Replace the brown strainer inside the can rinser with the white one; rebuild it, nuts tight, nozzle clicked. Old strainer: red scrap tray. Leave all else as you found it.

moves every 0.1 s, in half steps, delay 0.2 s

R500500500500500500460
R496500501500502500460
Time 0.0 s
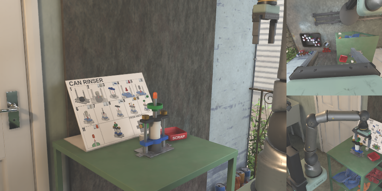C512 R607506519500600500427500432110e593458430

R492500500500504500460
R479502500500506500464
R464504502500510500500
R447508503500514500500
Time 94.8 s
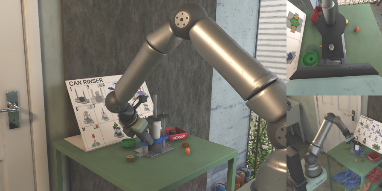C512 R504599518546576545569500428032e531490459

R500502500500500500510
R500502500500500500509
R500500500
hold
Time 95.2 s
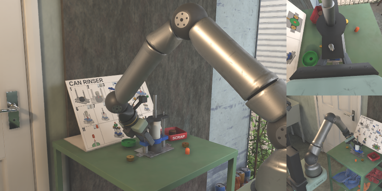C512 R504599518546577545569500428041e531490459

R498496499
R495492496
R489482488
R482470482
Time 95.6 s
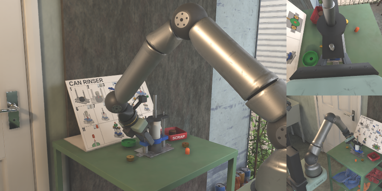C512 R504599518546576545569500428041e531490459

R472458475497494503500
R463448468492480506500
R454442464485458510500
R447442459475436515500
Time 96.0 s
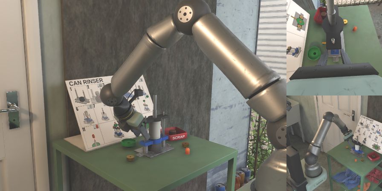C512 R499591513543578545572500431041e533486456

R448452456468420516500
R455472455463414512500
R469504464461412505500
R488540478459412498500
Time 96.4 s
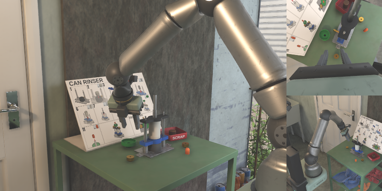C512 R488580504511590542597499476041e546474451

R504568487461414493500
R514578496462416489500e528560608
R516574496469430487500e519566599
R513560498480452490500
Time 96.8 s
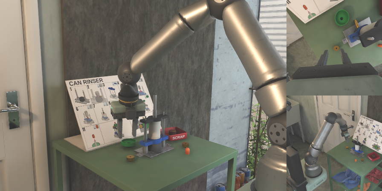C512 R486590499495599515591498541041e556476462

R507542496490472493500
R504526499497488497500
R502516501
R500506500
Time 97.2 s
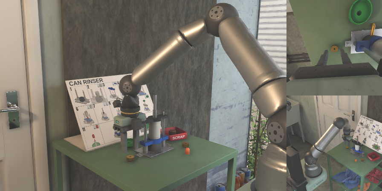C512 R488601498500600500573500568041e558488478

hold
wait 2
R500502500500500500496
R500508500
R500518500
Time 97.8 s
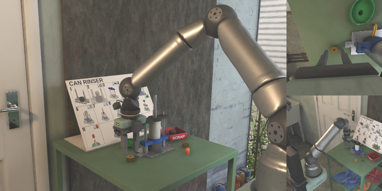C512 R488602499500600500573500569041e557489479

R498526499
R500528500
R500524500
R500514500
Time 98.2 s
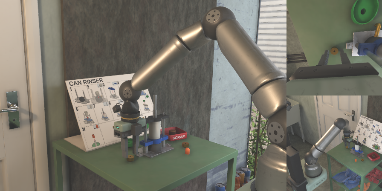C512 R488606498500600500573500569037e556490480

hold
R500500500
hold
R500500500500500500463
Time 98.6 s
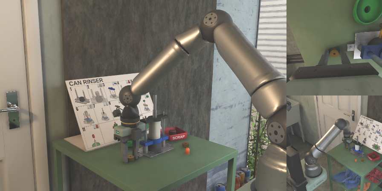C512 R488609499500600500573500569037e555492481

hold
hold
hold
R500496500
R500484500
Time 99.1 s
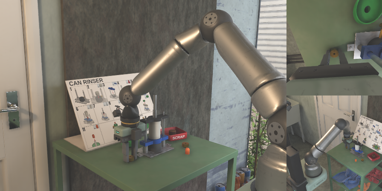C512 R488609499500600500573500569027e555492481

R500468500500498500500
R500448500500496500500
R501430502498494499500
R503418503498494499500
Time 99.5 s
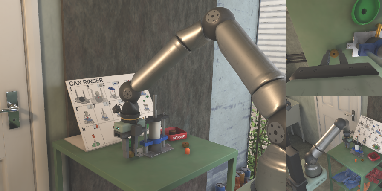C512 R488604498500600500572500569027e556490480

R505412506500496500500
R507412511500496500500
R512418516500496500500
R520424525500496500500
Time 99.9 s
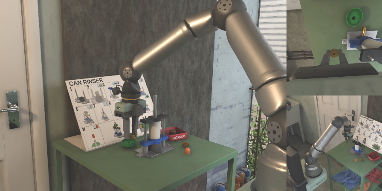C512 R489586499500600500569500572027e562483475

R526432533500494500500
R535448546
R541466552498496499500
R538484547500494500500
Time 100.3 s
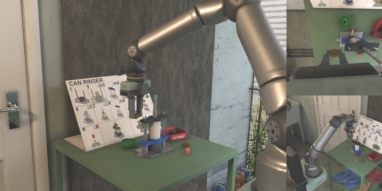C512 R494570506499600500566500575027e569477471

R530500538
R517514522501496498500
R504522507
R498516499
